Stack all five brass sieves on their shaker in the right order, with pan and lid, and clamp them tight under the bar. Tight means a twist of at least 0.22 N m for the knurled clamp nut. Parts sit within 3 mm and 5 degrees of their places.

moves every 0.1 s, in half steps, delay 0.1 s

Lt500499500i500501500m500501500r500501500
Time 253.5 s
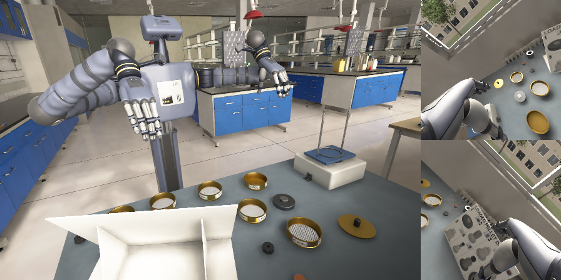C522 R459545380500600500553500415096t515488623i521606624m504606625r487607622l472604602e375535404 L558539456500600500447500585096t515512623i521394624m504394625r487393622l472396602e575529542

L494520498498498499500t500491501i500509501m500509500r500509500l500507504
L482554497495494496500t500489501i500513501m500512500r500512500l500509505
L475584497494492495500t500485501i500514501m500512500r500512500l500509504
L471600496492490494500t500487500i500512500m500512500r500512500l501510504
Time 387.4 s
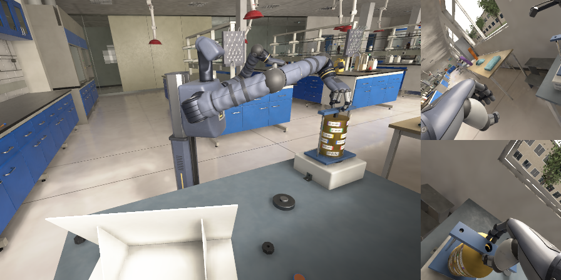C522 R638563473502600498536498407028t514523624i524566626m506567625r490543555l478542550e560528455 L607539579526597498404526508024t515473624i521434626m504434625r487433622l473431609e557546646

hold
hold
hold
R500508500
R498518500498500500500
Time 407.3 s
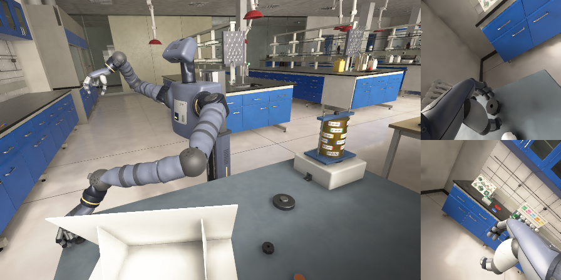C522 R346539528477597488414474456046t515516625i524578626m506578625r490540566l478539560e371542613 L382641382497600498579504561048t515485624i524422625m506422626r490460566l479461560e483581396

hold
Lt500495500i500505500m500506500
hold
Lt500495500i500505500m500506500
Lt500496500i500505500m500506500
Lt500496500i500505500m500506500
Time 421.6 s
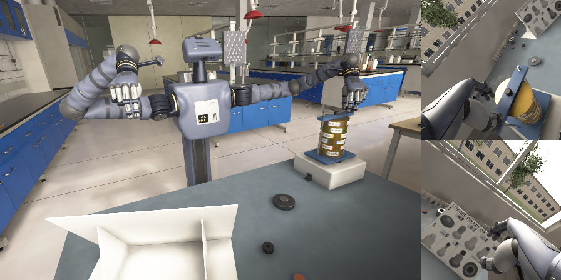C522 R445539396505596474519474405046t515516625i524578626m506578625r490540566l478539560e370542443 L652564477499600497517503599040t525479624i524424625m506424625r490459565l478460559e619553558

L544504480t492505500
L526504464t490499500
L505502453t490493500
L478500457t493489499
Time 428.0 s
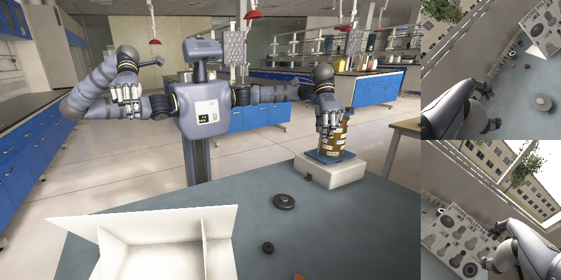C522 R445539396505596474520474405046t515516625i524578626m506578625r490540566l478539560e370542443 L594573421500600497506503600047t515484625i524422625m506422625r490460566l478460559e621553515

L425530427500492500500
L428528426498492499500
L427528428498492499500e467500422
L425528427497494501500e460496421
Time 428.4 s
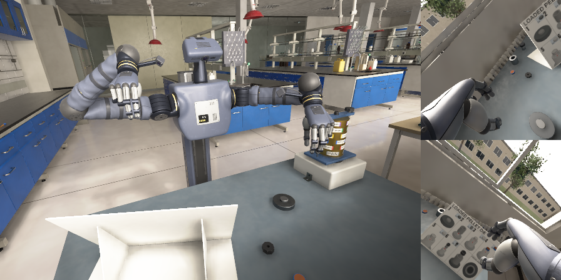C522 R445539396505597474520474405046t515516625i524578626m506578625r490540566l478539560e370542443 L578579406500600497500503600047t515484625i524422625m506422625r490460566l478460559e615554497

L425528427497496501500e454504420
L427532428500496500500e449510421
L429536429e444510426
L431540430498498499500
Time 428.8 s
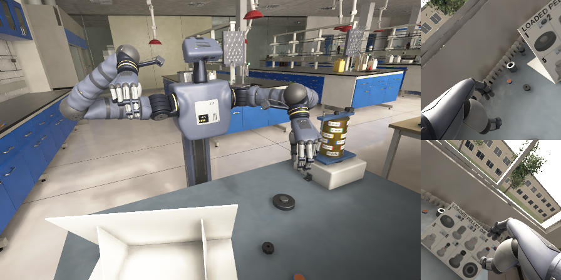C522 R445539396505597474520474405046t515516625i524578626m506578625r490540566l478539560e370542443 L560586388500600497496503600047t515484625i524422625m506422625r490460566l478460559e604555480

L431546433
L436558437
L443568441
L452578450
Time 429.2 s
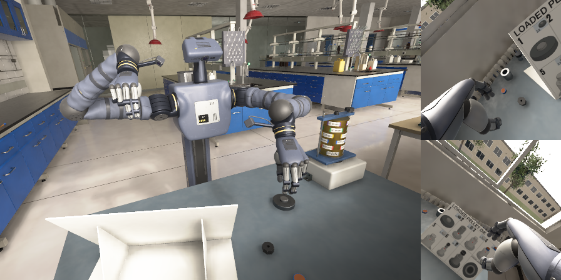C522 R445539396505597474519474405046t515516625i524578626m506578625r490540566l478539560e370542443 L548596376500600497496503600047t515484625i524422625m506422625r490460566l478460559e590561467

L461586459e450536470
L470596471e462540482
L481598481
L490586488
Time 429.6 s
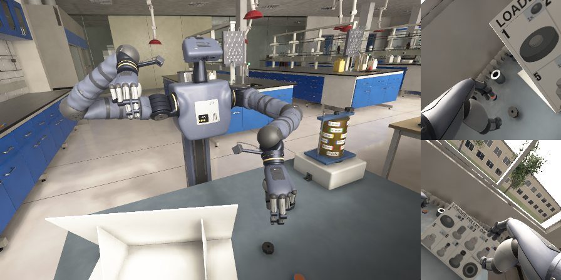C522 R445539396505597474520474405046t515516625i524578626m506578625r490540566l478539560e370542443 L539615367500600497496503600047t515484625i524422625m506422625r490460566l478460559e581569462

L497566494
L500538500
hold
L502500501
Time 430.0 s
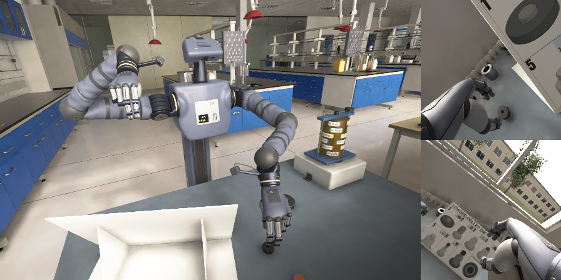C522 R445539396505597474520474405046t515516625i524578626m506578625r490540566l478539560e370542443 L539627366500600496496504600047t515484625i524422625m506422625r490460566l478460559e579574462

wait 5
L502500501
hold
hold
L500500500
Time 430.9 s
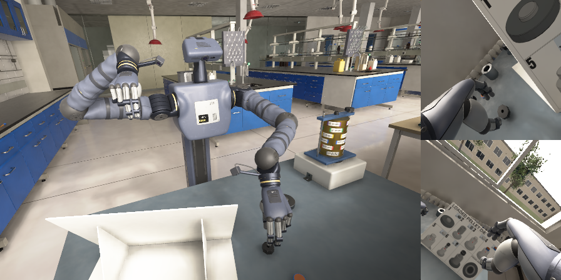C522 R445539396505597474520474405046t515516625i524578626m506578625r490540566l478539560e370542443 L539627366500600496496504600047t515484625i524422625m506422625r490460566l478460559e579574462

L500504500
L499522502
L499542502
L502552501
L500548500
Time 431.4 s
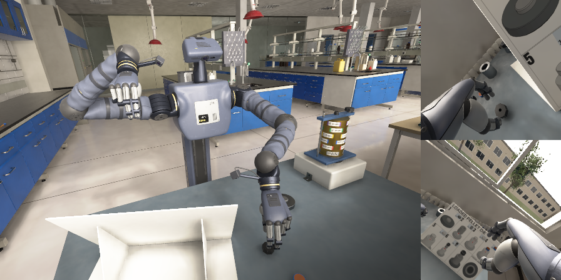C522 R445539396505597474520474405046t515516625i524578626m506578625r490540566l478539560e370542443 L539633366500600496496504600047t515484625i524422625m506422625r490460566l478460559e577578463

L499540502
L500528500e493506496
L502514501500498500500e498500499
L500502500
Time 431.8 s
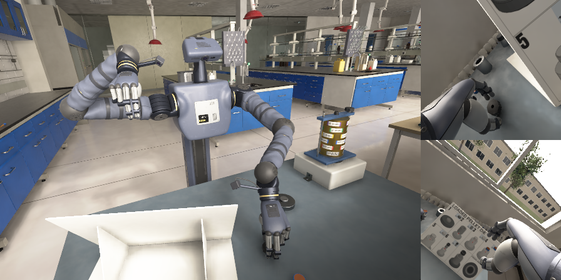C522 R445539396505597474520474405046t515516625i524578626m506578625r490540566l478539560e370542443 L539641366500600496496504600047t515484625i524422625m506422625r490460566l478460559e576580463

hold
L500500500
Lt500495500i500504500m500505500
Lt500494500
Li500504501m500505500
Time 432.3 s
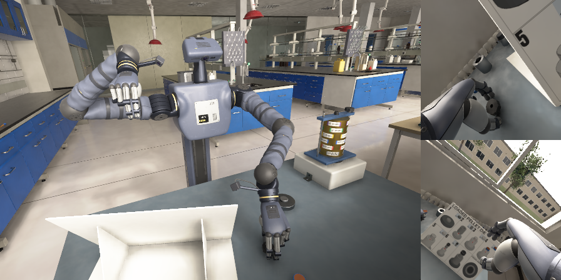C522 R445539396505597474520474405046t515516625i524578626m506578625r490540566l478539560e370542443 L539641366500600496495504600041t515481625i524425625m506425625r490460566l478460559e576581463

Lt500495500i500504501m500505500
Lt500495500i500505500m500505500
Lt500495500i500507500m500505500
Lt500495500i500507500m500505500
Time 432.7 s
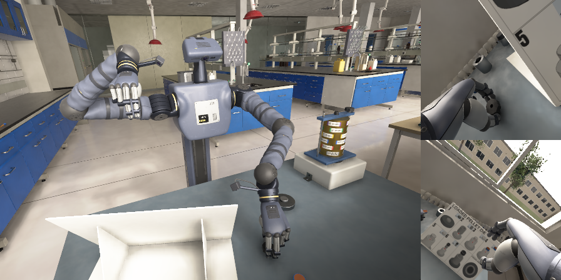C522 R445539396505597474520474405046t515516625i524578626m506578625r490540566l478539560e370542443 L539641366500600496495504600030t515476625i524431626m506431626r490460566l478460559e576581463

Lt500498500i500506500m500503500
Lt500493498i499504499m500503499
Lt502480494i498508497m500508497r500500498l501500498
Lt503469489i498513495m499513494r500500497
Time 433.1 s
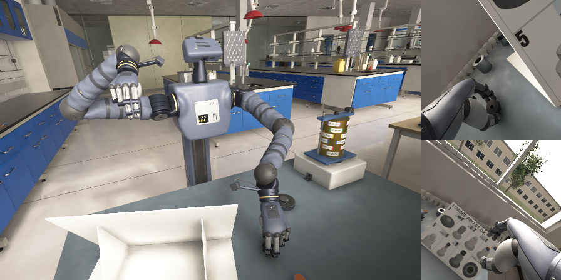C522 R445539396505597474520474405046t515516625i524578626m506578625r490540566l478539560e370542443 L539641366500600496495504600026t515474625i524433626m506433626r490460565l478460559e576581463

Lt504468488i498516495m499514494l501499497
L500494500i498517495m499515494r500500497
L500472500r500500497l501500498
L500446500l500500498
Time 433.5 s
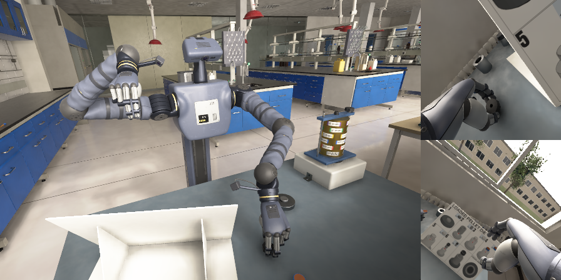C522 R445539396505597474520474405046t515516625i524578626m506578625r490540566l478539560e370542443 L539639366500600496495504600024t515473624i524433626m505433625r490460562l479460556e576580463

L503432504500498500500r500500497l500500498
L507430508500494500500
L518436518500484500500r500499497l500499498
L531444532502470501500e533466510
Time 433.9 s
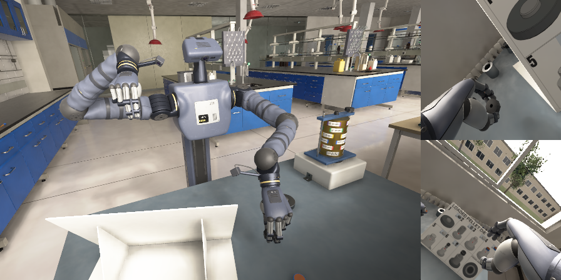C522 R445539396505597474520474405046t515516625i524578626m506578625r490540566l478539560e370542443 L541625368500600496489504599024t515472624i524433626m505433625r490460559l478459553e581574463

L546448551502456501500
L555448563501446498500r500499498l500499498
L553454559501452498500
L543466547502466501500
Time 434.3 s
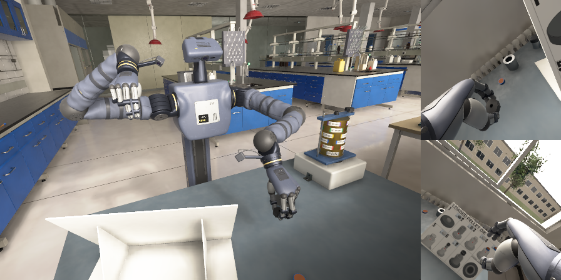C522 R445539396505597474520474405046t515516625i524578626m506578625r490540566l478539560e370542443 L551614380502600496456504590024t515472624i524433626m505433625r490458556l478458551e590568468

L524484528502482501500t503470488i497517494r500498499
L509496509
hold
L500500500
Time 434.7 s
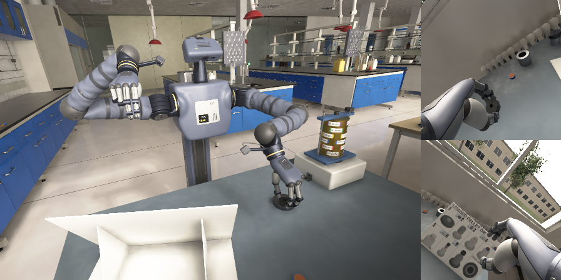C522 R445539396505597474520474405046t515516625i524578626m506578625r490540566l478539560e370542443 L554612383501600497449503586024t515472624i524433625m505433625r490457555l478458551e592568470

B500500502
B500500511
B500500528
L504500500 B500500545
